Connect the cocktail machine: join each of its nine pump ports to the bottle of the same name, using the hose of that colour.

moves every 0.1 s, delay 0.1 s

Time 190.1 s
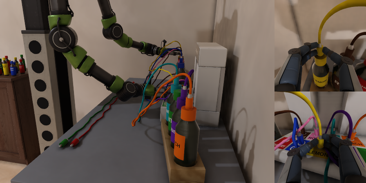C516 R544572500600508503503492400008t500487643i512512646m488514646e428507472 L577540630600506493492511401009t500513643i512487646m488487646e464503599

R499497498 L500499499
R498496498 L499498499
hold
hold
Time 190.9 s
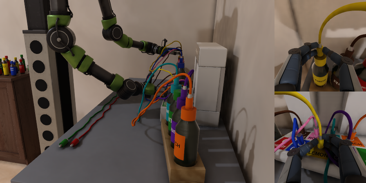C516 R544572500599512502503493400008t500487643i512512646m488514646e424507471 L577539630599510493492510401009t500513643i512487646m488487646e462504597

L500522499
L500522499500500502500
L499518499
L498518499
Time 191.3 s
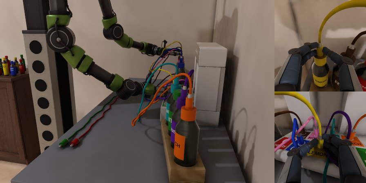C516 R544571500599512503503493400008t500487643i512512646m488513646e425507471 L578540630599507493492511401009t500513643i512487646m488487646e464503599

L496517499
R500498499
hold
L497516499
L497509499
L498502499
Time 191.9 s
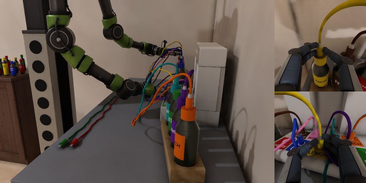C516 R544571500599512503503493400008t500487643i512512646m488513646e425507471 L577540630599507492492512401009t500513643i512487646m488487646e464504599

L498498499
L498495499
L498495499
hold
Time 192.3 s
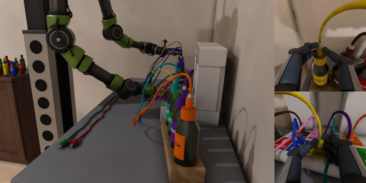C516 R544571500599512502503493400008t500487643i512512646m488513646e424507471 L577540630599510493492510401009t500513643i512487646m488487646e462504598

hold
hold
hold
R498498499t500527484i500478488m500477488 L498496499t500473484i500523488m500524488
R497498499t500514493i500489495m500488494 L496497500t500486493i500512494m500513494
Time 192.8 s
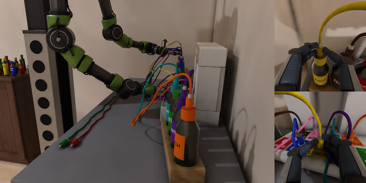C516 R544571500599512502503493400008t500487643i512512646m488513646e424507471 L577540630599510493491510401009t500513643i512487646m488487646e462504597

R493497499t500499501i500502500m500501499 L493496500t500501500i500499499m500499499
R488495498t500493502i500507501m500505500 L488495500500500500500t500507502i500494500m500495500
R480493498500499501500t500492502i500507501m500506500 L481493501500499502500t500508502i500493501m500494500
R473493498500498503500t500493502i500506501 L474493501500499505500t500507502m500495501
